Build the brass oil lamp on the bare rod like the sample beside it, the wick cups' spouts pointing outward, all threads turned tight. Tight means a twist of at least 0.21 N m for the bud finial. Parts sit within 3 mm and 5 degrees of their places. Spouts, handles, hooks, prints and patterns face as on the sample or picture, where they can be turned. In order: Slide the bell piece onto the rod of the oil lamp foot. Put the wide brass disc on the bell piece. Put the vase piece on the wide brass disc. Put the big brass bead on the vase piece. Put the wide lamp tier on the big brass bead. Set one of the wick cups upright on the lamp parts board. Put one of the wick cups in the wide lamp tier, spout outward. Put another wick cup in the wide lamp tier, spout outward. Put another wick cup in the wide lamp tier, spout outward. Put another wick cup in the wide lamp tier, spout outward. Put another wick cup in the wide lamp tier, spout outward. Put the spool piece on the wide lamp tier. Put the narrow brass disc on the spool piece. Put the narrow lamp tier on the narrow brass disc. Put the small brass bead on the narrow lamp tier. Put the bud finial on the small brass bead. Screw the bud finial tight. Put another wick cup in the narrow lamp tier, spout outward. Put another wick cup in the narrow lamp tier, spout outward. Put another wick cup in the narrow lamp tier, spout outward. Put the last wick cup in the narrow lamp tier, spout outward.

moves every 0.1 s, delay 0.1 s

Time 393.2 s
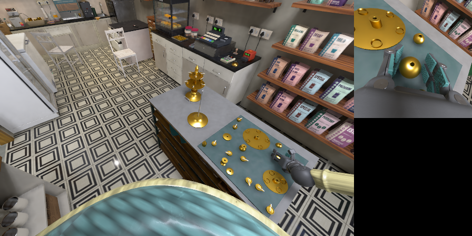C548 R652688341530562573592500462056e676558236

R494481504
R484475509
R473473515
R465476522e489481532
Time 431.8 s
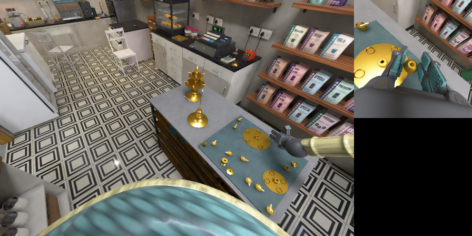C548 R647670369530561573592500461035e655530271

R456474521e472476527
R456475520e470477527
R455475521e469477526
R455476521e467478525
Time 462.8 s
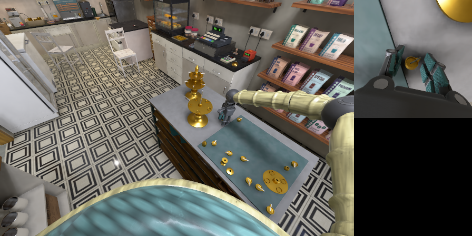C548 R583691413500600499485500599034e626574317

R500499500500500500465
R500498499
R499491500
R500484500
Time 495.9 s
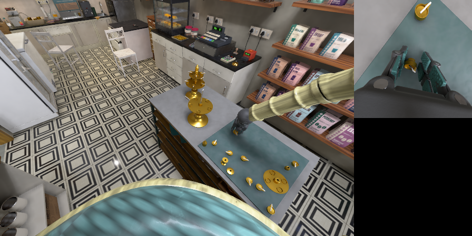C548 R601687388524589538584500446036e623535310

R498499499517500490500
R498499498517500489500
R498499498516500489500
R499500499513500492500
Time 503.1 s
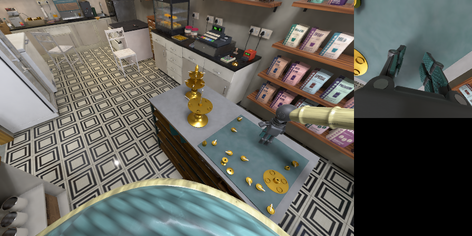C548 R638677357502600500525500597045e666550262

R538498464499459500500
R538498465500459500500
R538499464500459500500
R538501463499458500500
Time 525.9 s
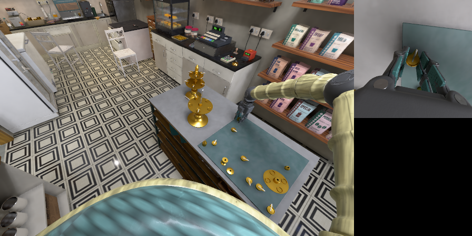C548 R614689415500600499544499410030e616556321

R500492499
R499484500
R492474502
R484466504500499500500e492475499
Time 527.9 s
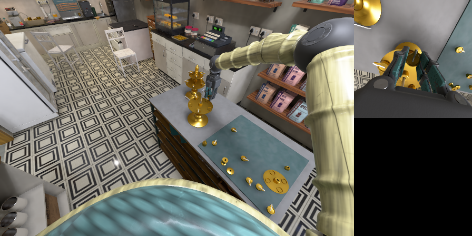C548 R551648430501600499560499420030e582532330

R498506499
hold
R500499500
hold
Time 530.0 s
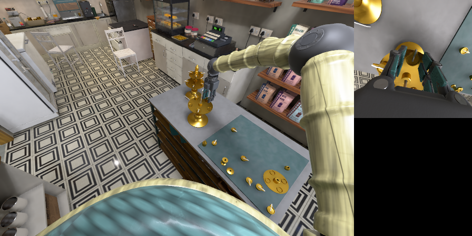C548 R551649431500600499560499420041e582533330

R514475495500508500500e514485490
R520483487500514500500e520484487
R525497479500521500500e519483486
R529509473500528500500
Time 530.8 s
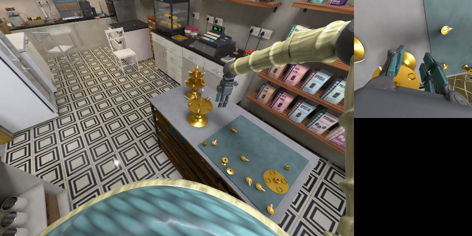C548 R572653413500600500495500400047e598522319

R529529471500533500500e516500493
R528529472500533500500e517503494
R529531472499533500500
R528531473499532500500
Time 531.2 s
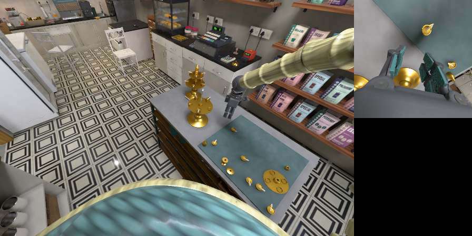C548 R587667399500600499443499418047e603523317

R526531475500530500500
R522530477500526500500
R517528483500519500500
R509523491500511499500
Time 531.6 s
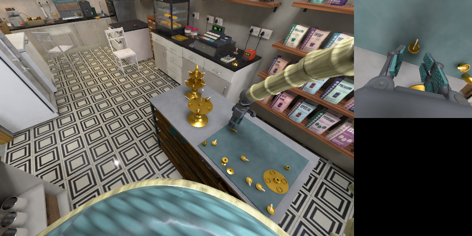C548 R595679391500600499420499441047e605526318

R503515497
R500506500
R499501500500500500500
hold
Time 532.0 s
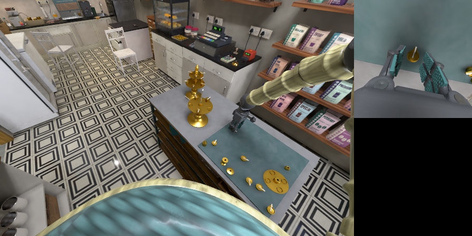C548 R596683390500600499417500444047e604528319

hold
R500504500
R500507500
R500509499500499500500
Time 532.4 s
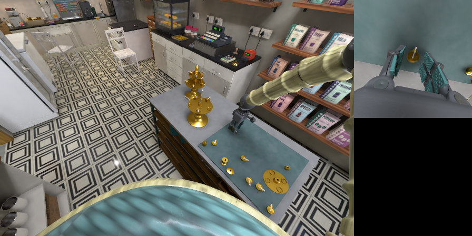C548 R596684390500600499417500444047e604529320

R500509499
R500509500
R499507500
R499504500
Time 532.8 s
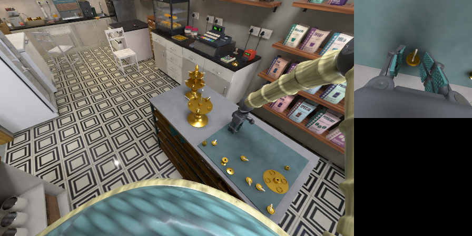C548 R596688390500600499418500443047e604532321

hold
hold
R500500500500500500478
hold
hold
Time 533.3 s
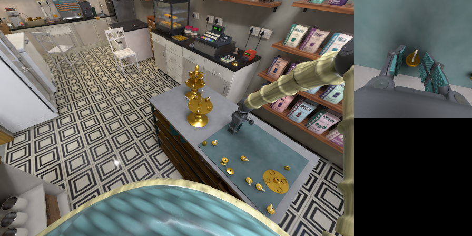C548 R596689390500600499418500443033e604532321

hold
R500498500
R499491500
R497483501
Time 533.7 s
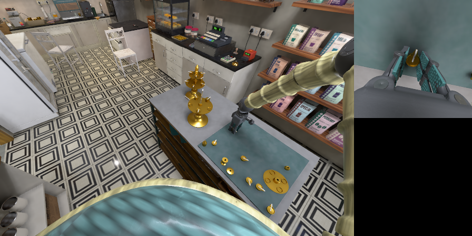C548 R596687390500600499418500443030e604531320

R488472505500497500500
R478464509500495500500
R469463513500493500500
R463464515499492500500
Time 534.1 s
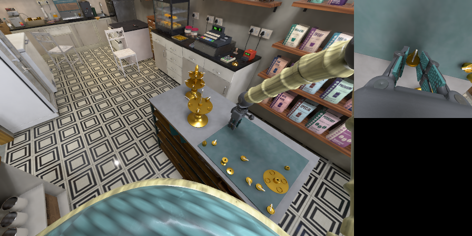C548 R589676393500600500421500439030e600522318

R461466517499491500500e478483501
R461467518500491500500
R460467517500491500500
R460468516500490500500
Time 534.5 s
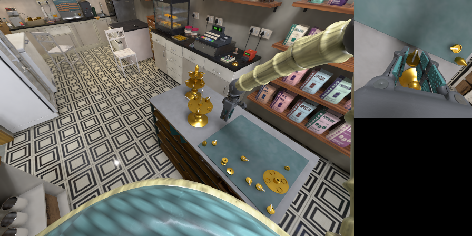C548 R571659401501600499431500428030e591516319

R460470517500490501500
R461473517500491501500
R467482514500493500500
R475492511500495500500
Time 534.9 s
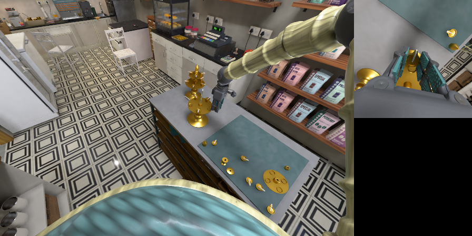C548 R556649407500600499440500420030e583513320

R485502507
R494508504
R498507501
hold
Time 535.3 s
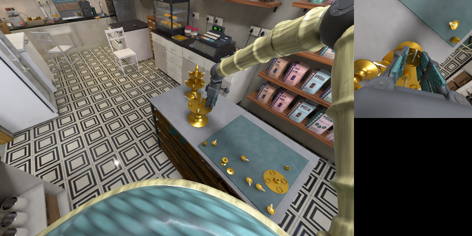C548 R550650410500600499443499418030e581516322

hold
hold
R500500500
R500502500
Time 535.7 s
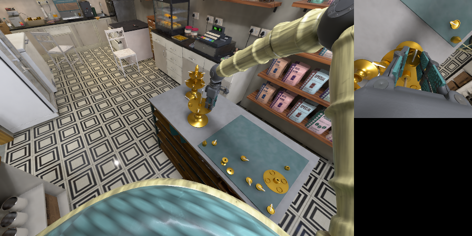C548 R550650410500600499443499418030e581516322

R500503500500499500500
R500504500
R500505500
R500506500
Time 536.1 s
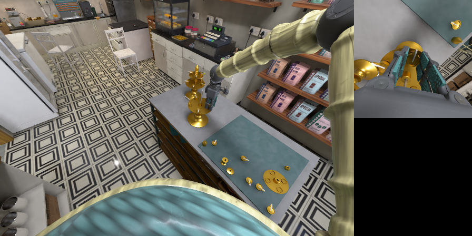C548 R550652410500600499443499418030e581517323

R500505500
R500503500
hold
hold
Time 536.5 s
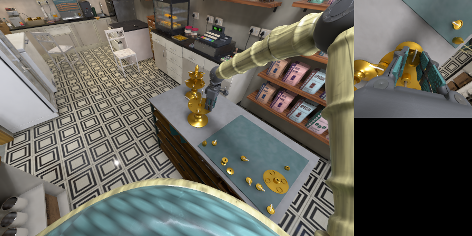C548 R550653410500600499443499418030e581518323

R500500500
hold
hold
hold
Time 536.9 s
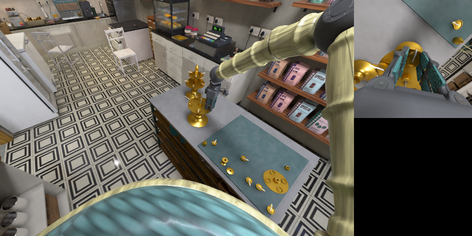C548 R550653410500600499443499418030e581518323

R500500500
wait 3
R500500500500500500511
hold
hold
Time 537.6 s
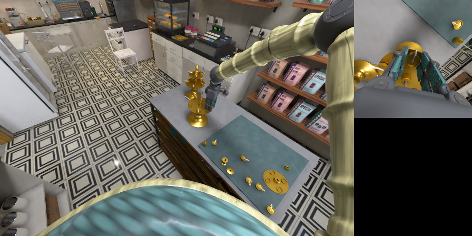C548 R551653410500600499443499418041e581518323

hold
R500498500
R501492499
R503486496500499500500
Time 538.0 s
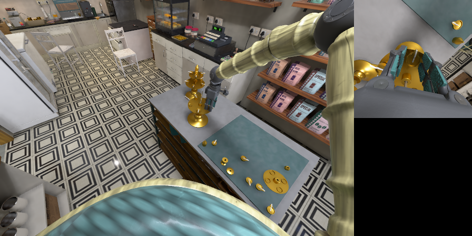C548 R551651410500600499444499417041e582517322

R505479489500495500500
R506476481500489500500
R506481469500479500500
R506493458500470500506
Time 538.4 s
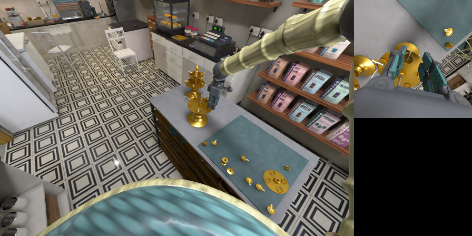C548 R554643400501600499464500407041e588508316

R505504453500464500500
R504512452500461500500
R503520452499460500500
R503524455499461500500
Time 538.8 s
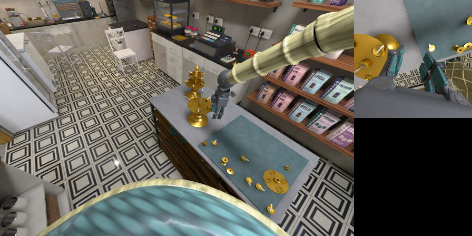C548 R555648382501600500514500401047e600505308

R503530459499463500500
R502536463499466500500e514514502
R502542471499473500500
R501545480500481500500
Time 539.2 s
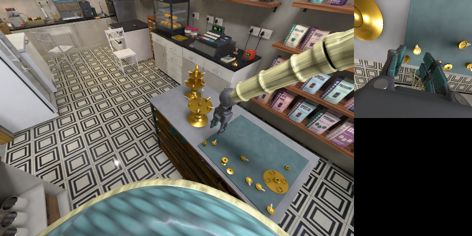C548 R556663366500600500560499420047e607511309

R501546489500489500500
R500543495500495500500
R500532498
R500520499
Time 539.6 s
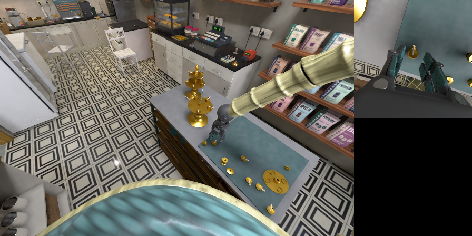C548 R557681362500600499569500427047e605522316

R500509499
hold
hold
hold
R500504501500499500500
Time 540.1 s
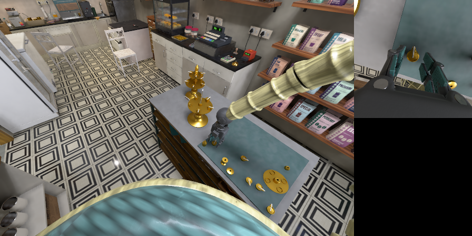C548 R557683362500600500568500427047e604523317

R499508501
R499509500500499500500
R500509500500499500500
R500508500
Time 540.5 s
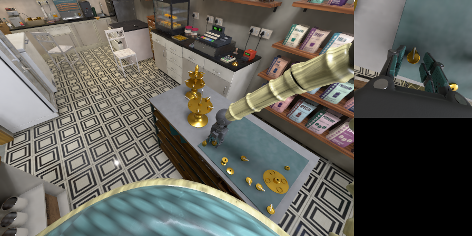C548 R557687362500600500570500428047e603526319

R500507500500499500478
R500504500
hold
hold
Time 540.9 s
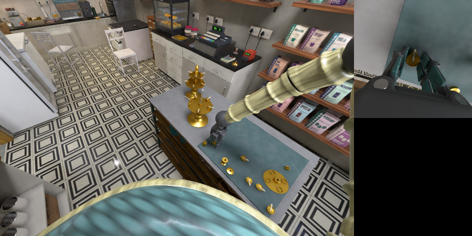C548 R557689363500600500570500429030e603528319

R499499500
R499493500
R500483500
R499470500500499500500
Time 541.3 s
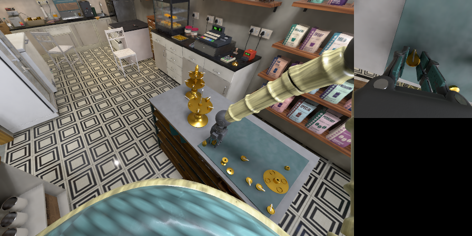C548 R557684362500600500570500429030e604526318

R498459502500497500500
R495454507500491500500
R491453513499484500500e511482483
R486455519499477500500e510489488
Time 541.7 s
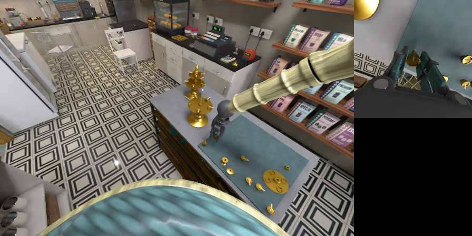C548 R554664367500600499582499443030e609516310

R482458524500471500500e510498493
R480462528500466500500
R479466531500462500500
R477470533500459500500
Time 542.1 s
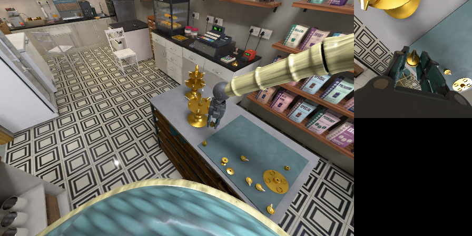C548 R545648379501600499600499492030e612517309

R475473535500457500500
R473476537500456500500
R472481538501456500500
R471487540501456500500
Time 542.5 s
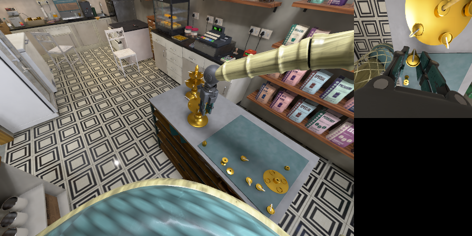C548 R535639393501600499588500547030e609526316

R471493542500456500500
R470500542500457500500
R471506541501459501500e470530524
R476513536501464501500
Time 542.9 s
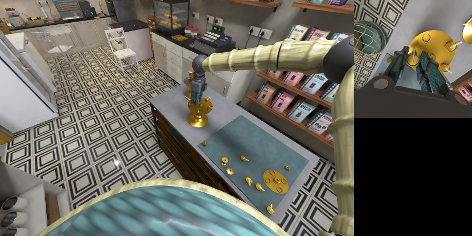C548 R523638411500600498542501591030e597539326

R483518528501471500500
R492522518502482500500
R500522508501491500500
R503518502
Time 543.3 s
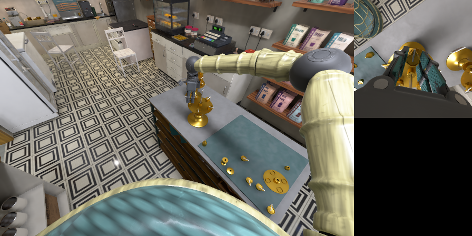C548 R518646419500600499514501599030e591549331

R503513500
R502507500
hold
hold
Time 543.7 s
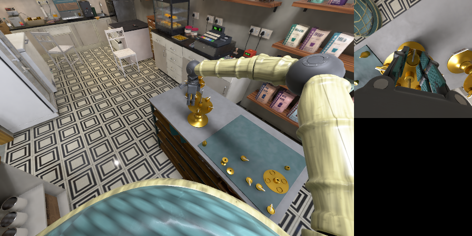C548 R519650420500600499513501599030e591551332

hold
R499501499
R499502499
R500504500
R500505500
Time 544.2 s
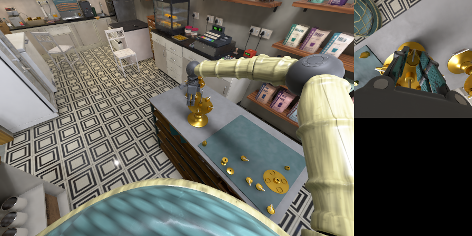C548 R519651419500600499513501599030e591552332

R500506500
R500505500
hold
hold
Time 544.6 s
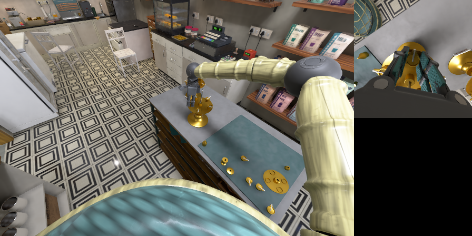C548 R519653420500600499513501599030e591553333

hold
R500501499500500500511
hold
R500500500
hold
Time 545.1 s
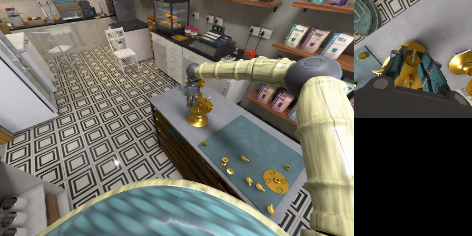C548 R519653419500600499513501599041e591553332

R499495500
R497488500
R496478499501502499500
R495468495502505499500
